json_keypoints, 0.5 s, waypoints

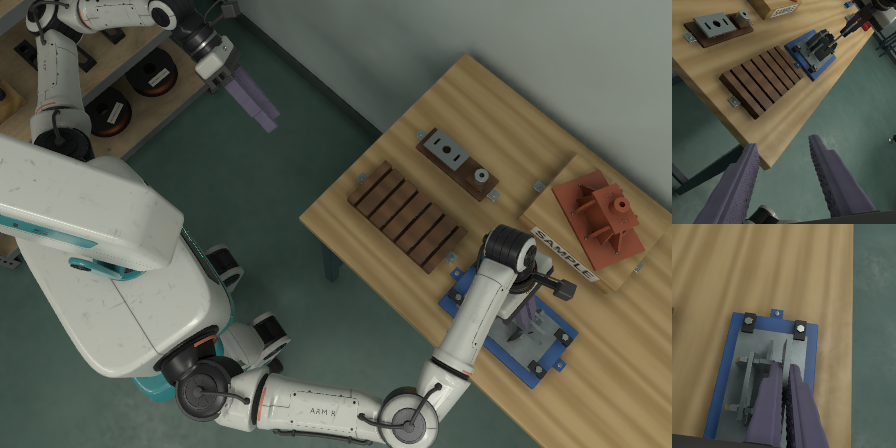R 568 -476 149, 9 -49 -86, -98 -18 0, 5. L 401 121 225, 19 -78 -60, -42 -62 66, 53. Base. Camera 225 -338 1155, 16 22 -96, 81 -59 0
{"right": {"points": [557.6, -416.8, 252.7, 580.6, -473.9, 148.9, 555.6, -478.4, 148.9]}, "left": {"points": [377.9, 214.3, 297.6, 385.1, 98.6, 249.6, 416.0, 143.6, 201.3]}, "base": [0.0, 0.0, 0.000]}

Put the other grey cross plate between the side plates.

{"right": {"points": [556.5, -417.1, 242.9, 577.1, -474.2, 138.8, 557.0, -477.7, 138.7]}, "left": {"points": [377.4, 214.6, 297.4, 384.6, 98.9, 249.7, 415.5, 143.8, 201.3]}, "base": [-0.2, 0.0, 0.000]}
